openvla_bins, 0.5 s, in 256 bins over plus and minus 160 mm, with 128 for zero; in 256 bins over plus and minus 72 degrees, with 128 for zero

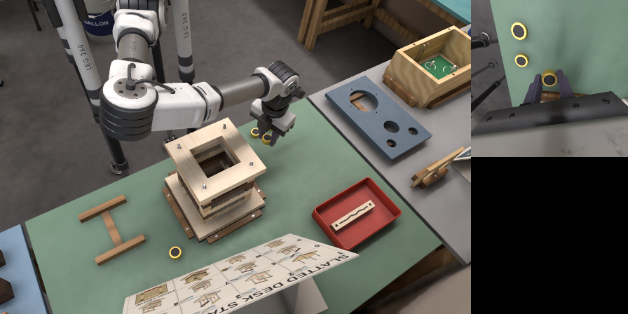R 90 -54 976, -6 56 83, 77 56 -32, 29. Base. Camera 841, 6 -56 -83

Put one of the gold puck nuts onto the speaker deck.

106 96 54 133 78 53 0 128 128 128
